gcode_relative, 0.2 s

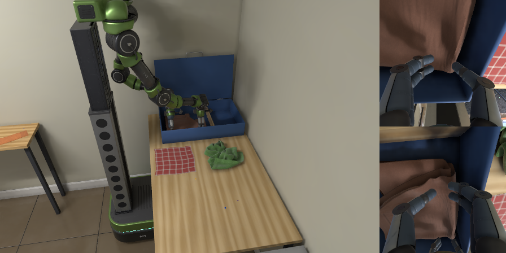R 500 57 865, 0 -8 -100, 0 -100 8, 22, tips 0 -21 143, 12 18 145, -12 18 145. L 296 64 866, 0 -8 -100, -1 -100 8, 35, tips 0 27 145, 12 -25 146, -12 -25 147. Base. Camera 188 -1441 1963, 13 80 -59, 99 -16 -1

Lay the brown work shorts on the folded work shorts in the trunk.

T1 G91 G1 X-0.4 Y0.1 Z13.4 A0.7 B0.1 C0.0 S35.1
T2 G91 G1 X0.0 Y-0.4 Z13.8 A0.8 B-0.2 C0.0 S35.6
T2 M100 (middle) 0.0 -1.2 0.1
